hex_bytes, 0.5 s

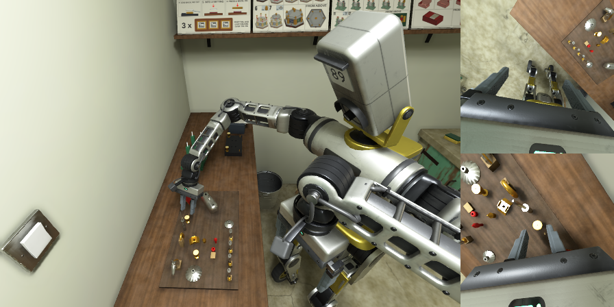R -197 731 581, -15 94 -31, -89 1 45, 37. L 129 430 221, 0 100 0, -47 0 88, 110. Base. Camera 809, -2 61 80, 100 3 0

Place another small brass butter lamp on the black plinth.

86C7EC87F80F80B7AFA8D800800800800800800000800800800
